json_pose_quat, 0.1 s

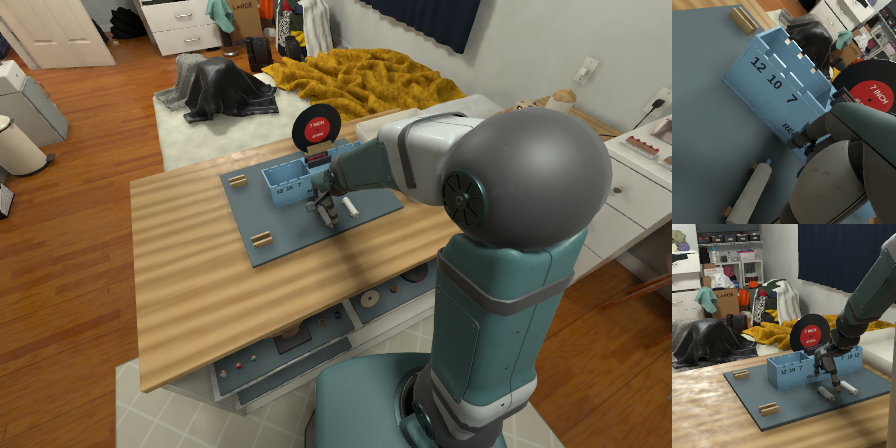R 529 179 63, 3 -5 -100, 91 41 0, 71, tips 15 -12 123, 16 104 124, 6 44 74. Base. Camera 16 170 628, 62 -3 -78, -4 -100 0
{"arm": {"position": [0.529, 0.179, 0.063], "rotation": [0.026, 0.544, 0.839, -0.015], "gripper": 0.071, "thumb": [0.015, -0.012, 0.123], "index": [0.016, 0.104, 0.124], "middle": [0.006, 0.044, 0.074]}, "base": [0.000, 0.000, 0.000]}

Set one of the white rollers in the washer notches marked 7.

{"arm": {"position": [0.529, 0.179, 0.045], "rotation": [0.027, 0.545, 0.838, -0.015], "thumb": [0.015, -0.013, 0.123], "index": [0.016, 0.106, 0.124]}}
